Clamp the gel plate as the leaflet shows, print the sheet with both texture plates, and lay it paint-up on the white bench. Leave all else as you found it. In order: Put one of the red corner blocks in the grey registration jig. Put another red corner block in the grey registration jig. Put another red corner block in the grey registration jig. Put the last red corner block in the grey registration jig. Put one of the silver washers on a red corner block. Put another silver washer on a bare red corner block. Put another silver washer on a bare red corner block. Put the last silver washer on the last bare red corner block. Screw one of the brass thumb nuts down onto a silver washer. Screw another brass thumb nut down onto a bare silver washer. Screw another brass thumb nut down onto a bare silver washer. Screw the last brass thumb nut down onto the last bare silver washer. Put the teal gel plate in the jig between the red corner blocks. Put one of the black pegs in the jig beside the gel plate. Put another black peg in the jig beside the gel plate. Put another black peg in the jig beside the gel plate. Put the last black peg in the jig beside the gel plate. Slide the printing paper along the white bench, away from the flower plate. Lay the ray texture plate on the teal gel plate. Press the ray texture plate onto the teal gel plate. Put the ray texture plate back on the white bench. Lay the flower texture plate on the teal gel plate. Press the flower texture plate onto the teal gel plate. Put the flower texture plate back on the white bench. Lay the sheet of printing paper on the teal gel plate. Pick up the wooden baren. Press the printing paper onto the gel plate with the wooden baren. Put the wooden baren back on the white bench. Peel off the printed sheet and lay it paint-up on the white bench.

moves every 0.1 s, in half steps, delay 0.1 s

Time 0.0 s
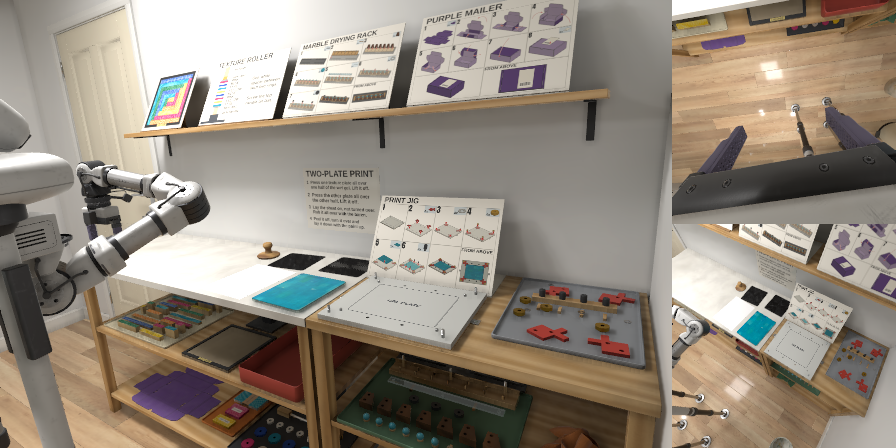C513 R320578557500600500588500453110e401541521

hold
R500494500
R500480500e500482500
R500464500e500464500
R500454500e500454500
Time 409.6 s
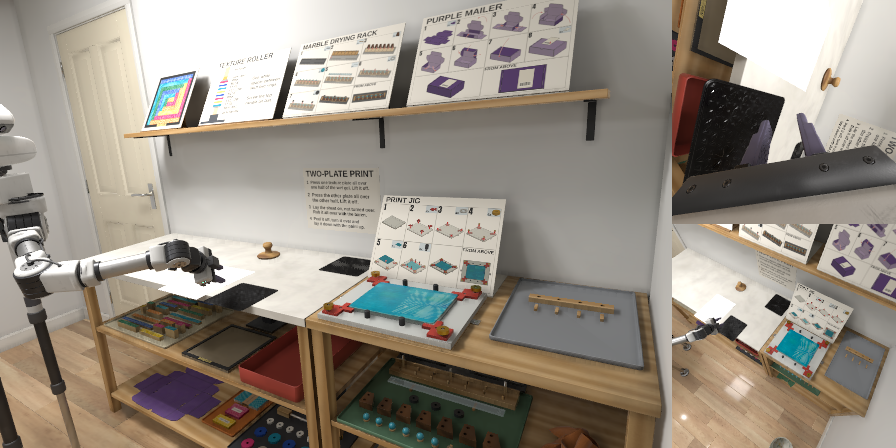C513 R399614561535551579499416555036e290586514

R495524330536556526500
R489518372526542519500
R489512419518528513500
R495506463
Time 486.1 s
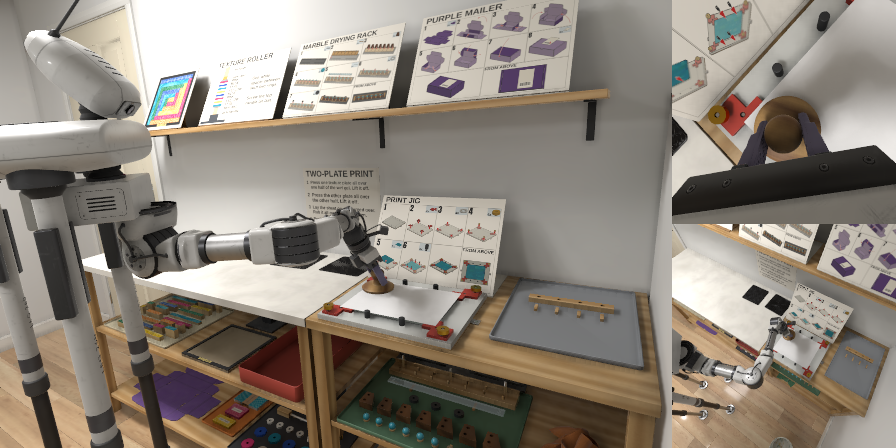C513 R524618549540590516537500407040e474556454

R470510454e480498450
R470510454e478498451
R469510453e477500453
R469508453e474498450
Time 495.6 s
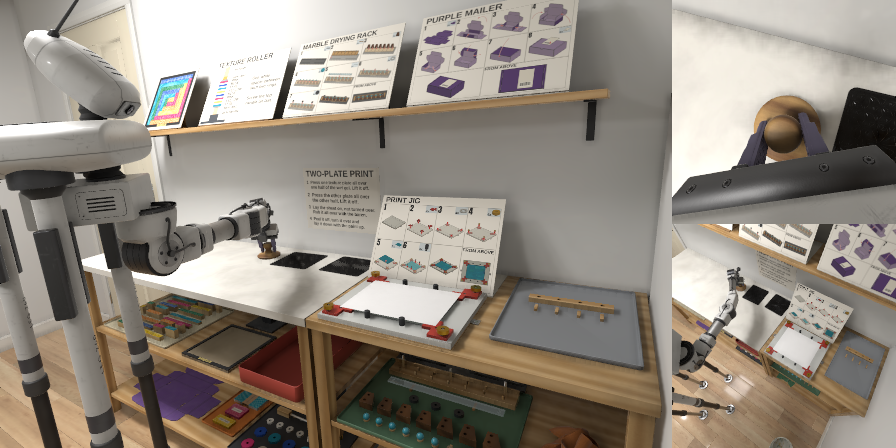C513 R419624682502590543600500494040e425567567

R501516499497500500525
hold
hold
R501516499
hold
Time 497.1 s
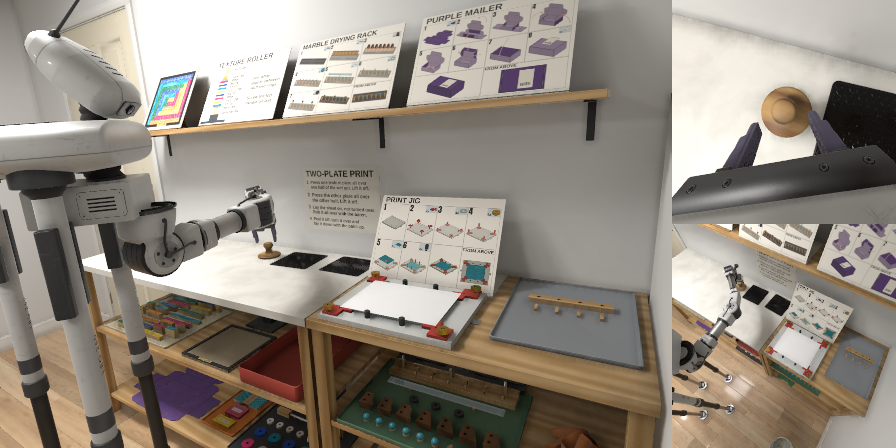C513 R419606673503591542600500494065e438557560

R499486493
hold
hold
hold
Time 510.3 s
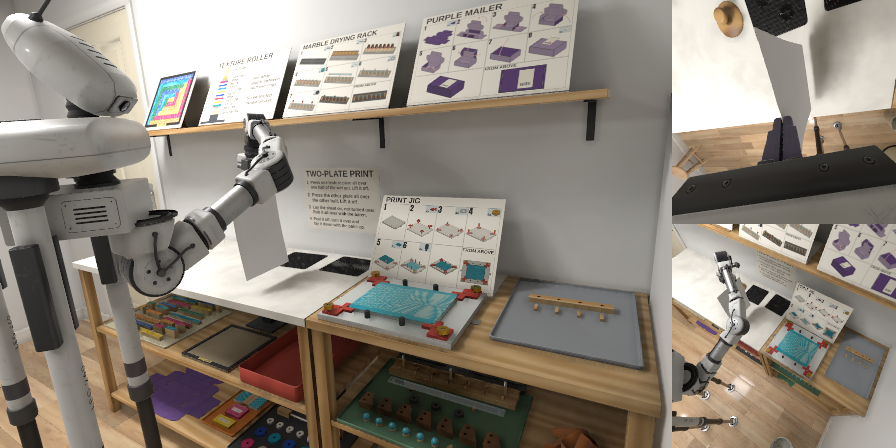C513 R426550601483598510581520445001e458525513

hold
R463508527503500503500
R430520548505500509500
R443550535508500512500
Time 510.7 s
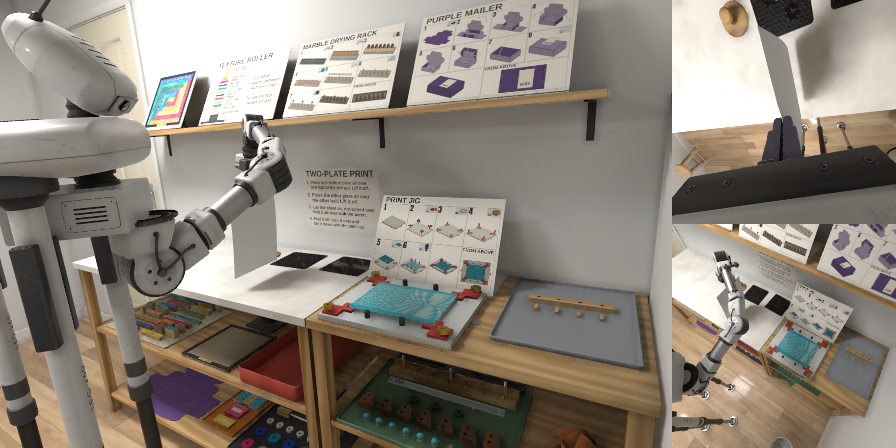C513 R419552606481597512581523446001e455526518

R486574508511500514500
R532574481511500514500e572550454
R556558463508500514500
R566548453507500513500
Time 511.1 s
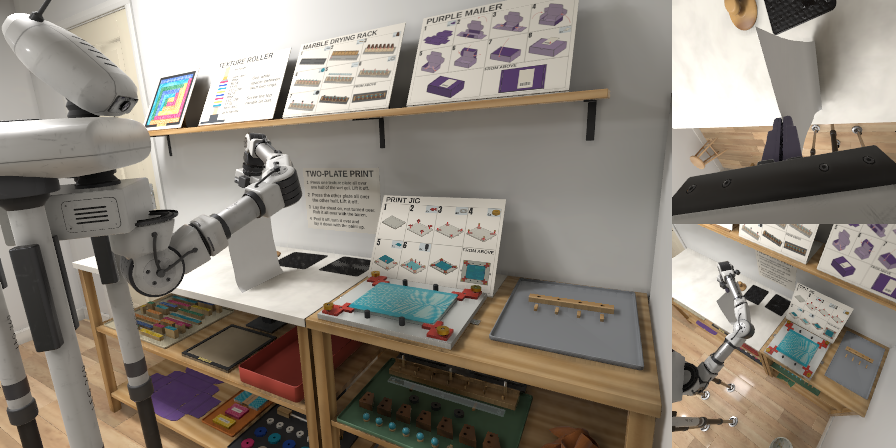C513 R422566604472594519578534448001e467536510

R569544451507500510500
R573544452505500509500
R572544454504500507500e547536433
R570548452
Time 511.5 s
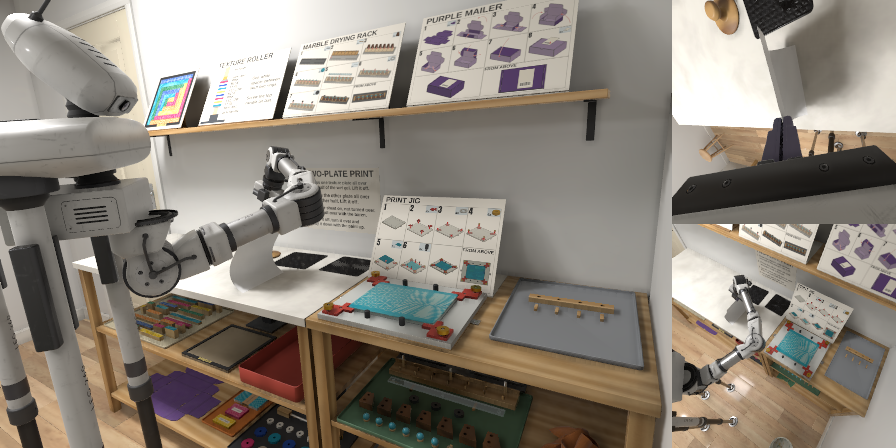C513 R437576594466591523576541449001e480546496

R569552451503500503500
R566556456503500506500
R563560459504500507500
R557564462507500510500e523556437
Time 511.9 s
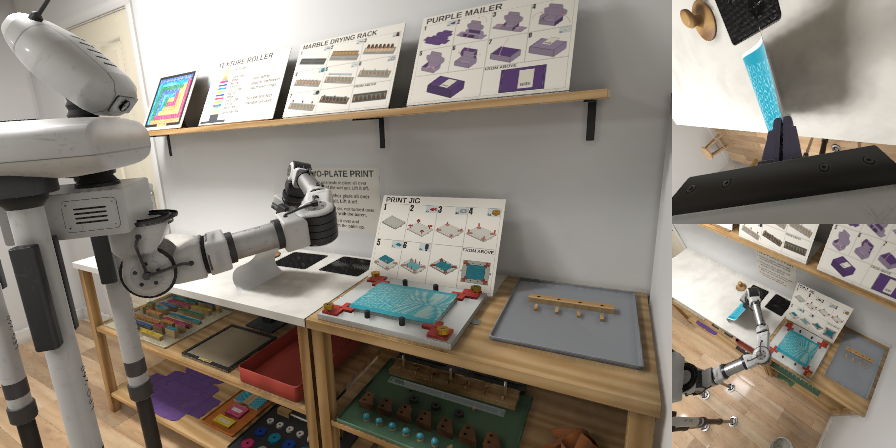C513 R452588584462589525574545450001e486556482

R555566462508500514500
R553568463511500517500
R552570464512500519500
R549572467514500520500e500578442
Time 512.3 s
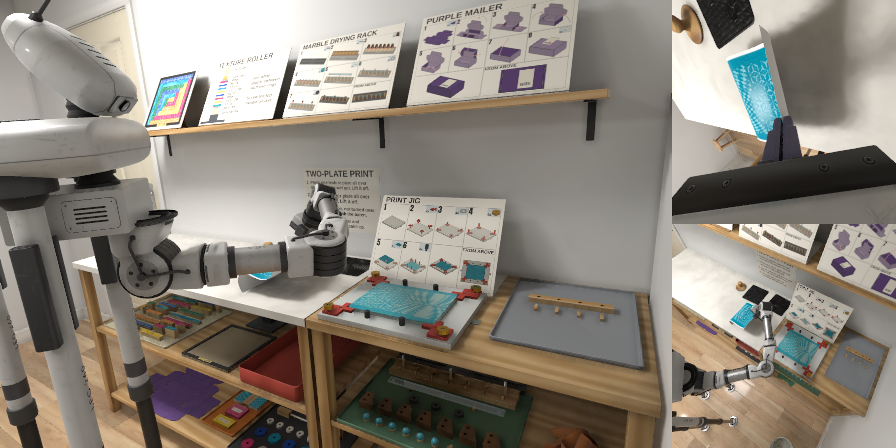C513 R464605576450580533567560455001e489572469

R544574471515500522500e494576450
R535566475514500520500
R529556481511500517500
R522548485510500516500
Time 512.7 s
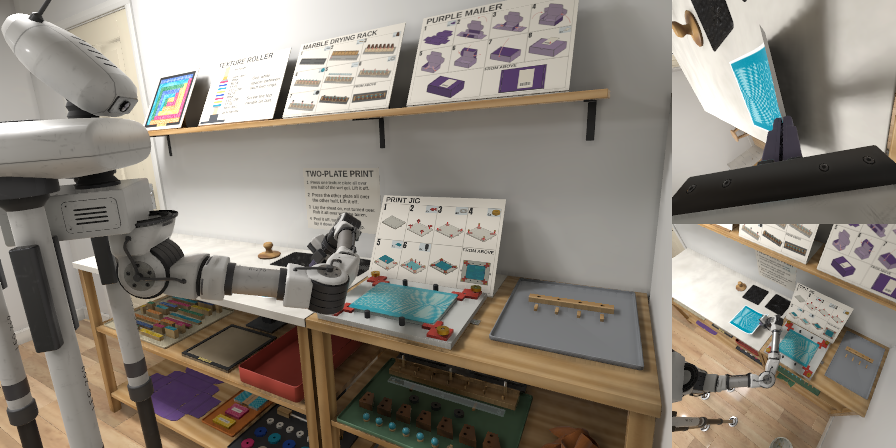C513 R471617571441570539558571461001e487587460

R517544489510500513500
R516542490507500510500
R514538489505500509500
R510524493
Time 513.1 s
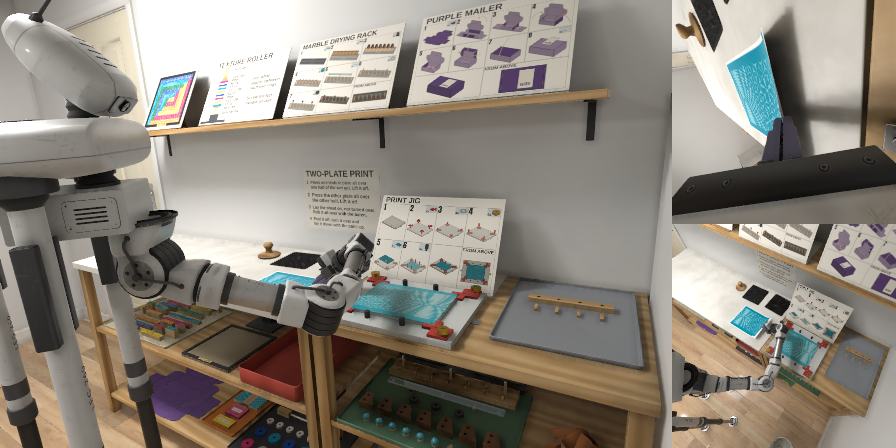C513 R475626568434562543551579466001e484596458

hold
R500500500
hold
R501500499500500500515
hold
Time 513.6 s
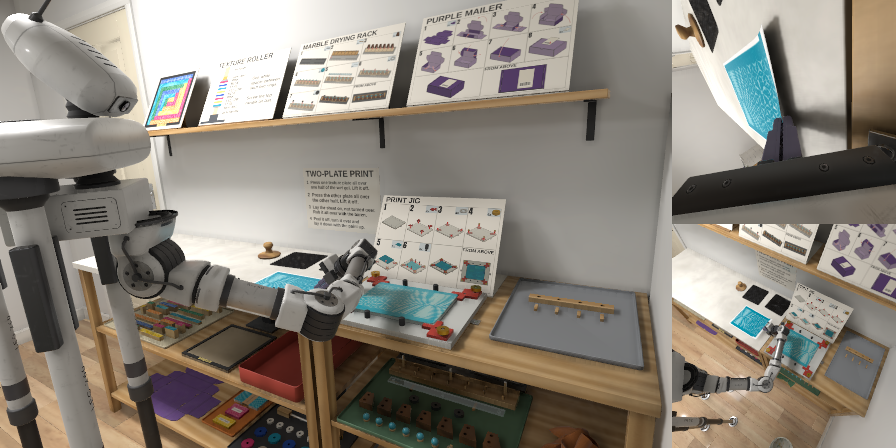C513 R475627568435562543551579466001e484597457

R500500500
hold
hold
hold
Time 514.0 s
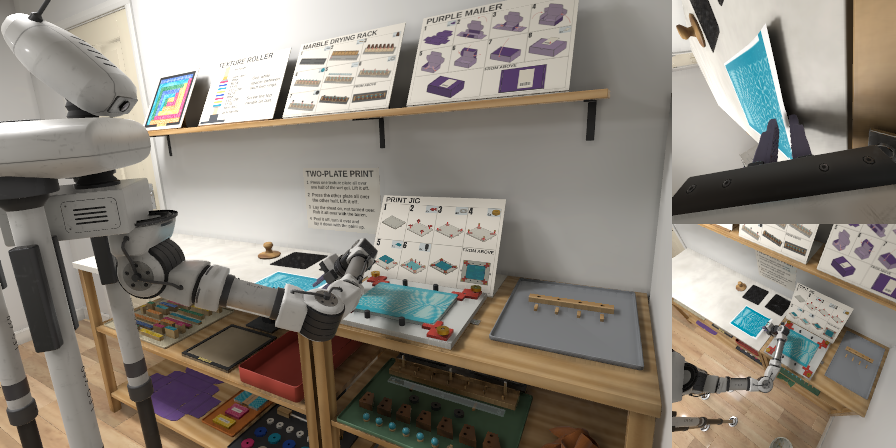C513 R475626568434562544551579466016e484597457

R501504499
R512502492
R523498484499500499540e504488490
R530484479496500496540e510472490
R532464481493500490540
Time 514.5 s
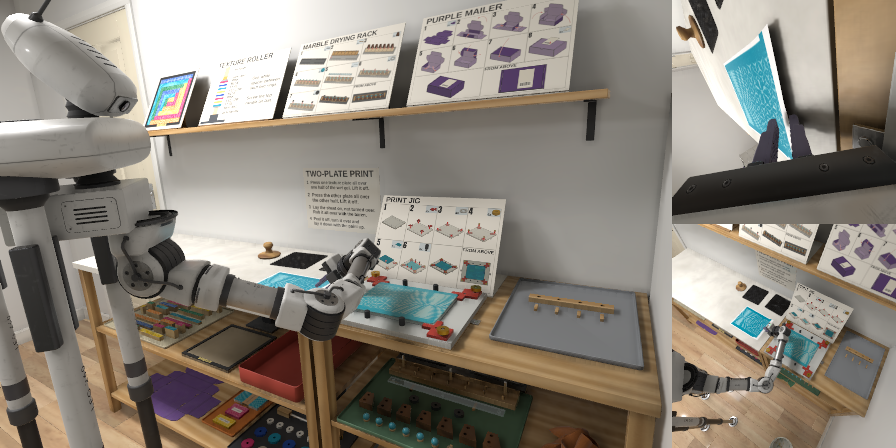C513 R480624565436564542553577464016e485594456

R533440480488500481540
R533420477484500474540
R532410478482500473527e521408499
R530416479482500476500e517408506
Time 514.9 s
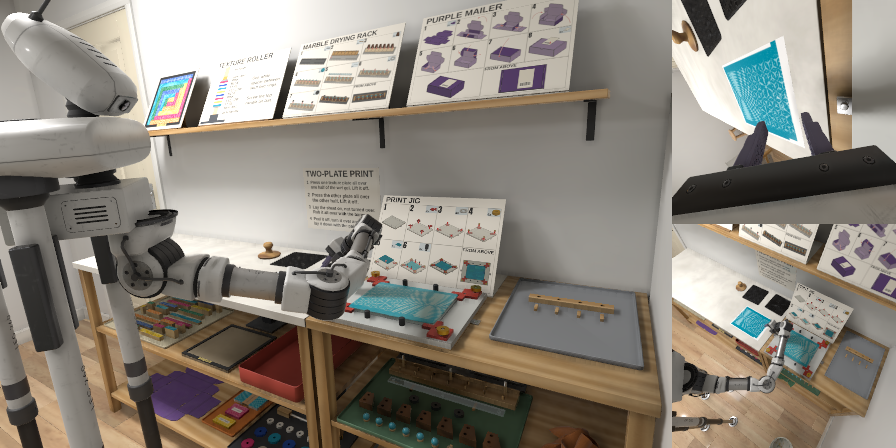C513 R487607560449579534565562456060e489579455

R519448488489500486500e508440503
R507482496e503478503
Re500500500
R500502500500500500500
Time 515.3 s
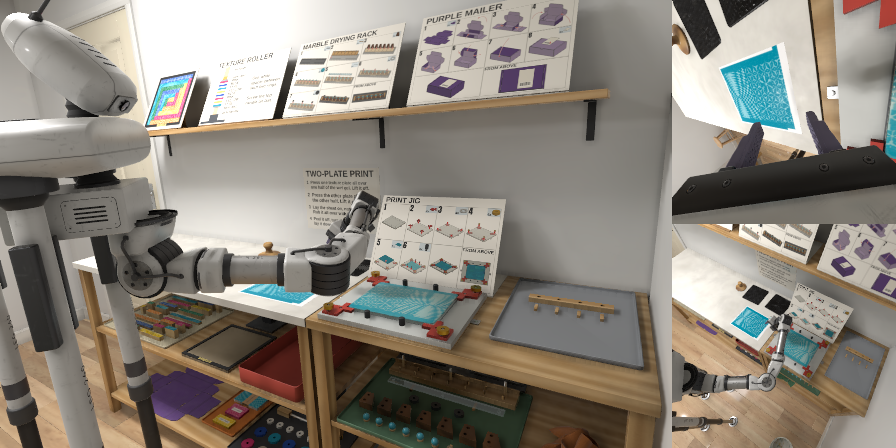C513 R489603559452582532568557454060e490571455

R499500501
hold
hold
hold
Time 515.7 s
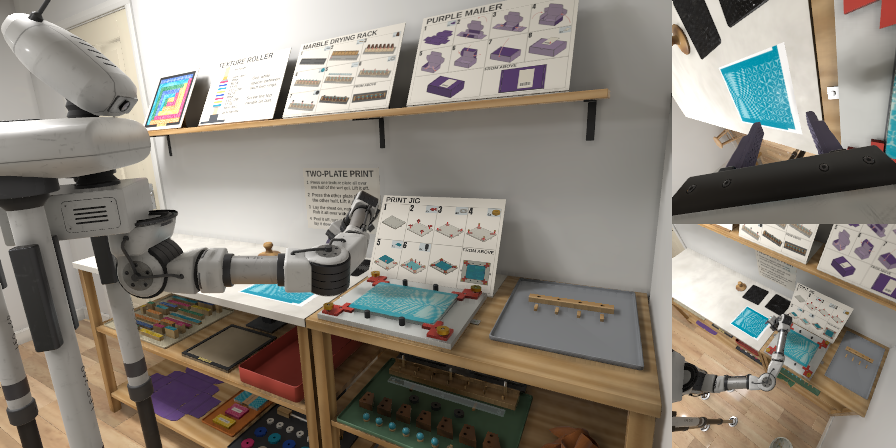C513 R488603560452582532568557454060e490571456

hold
hold
hold
hold
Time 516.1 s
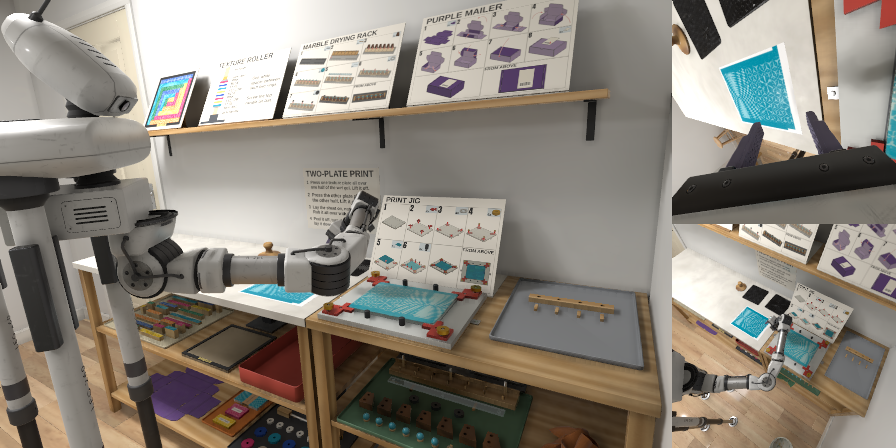C513 R488603560452582532568557454060e490571456

hold
hold
hold
hold
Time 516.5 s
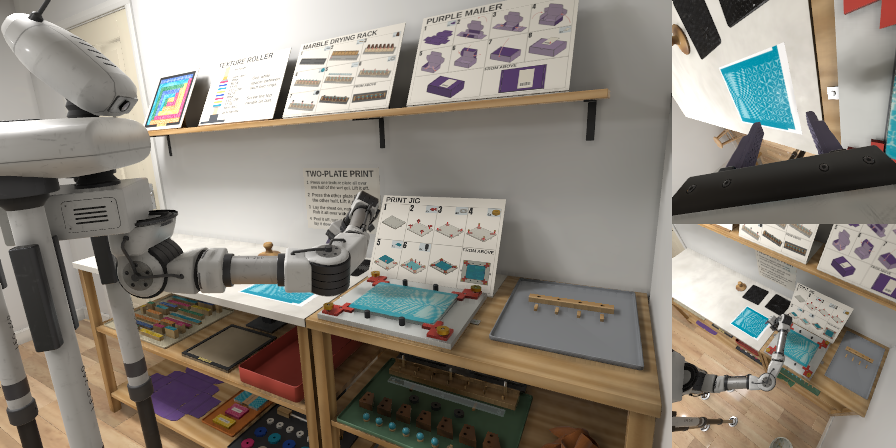C513 R488603560452582532568557454060e490571456

done
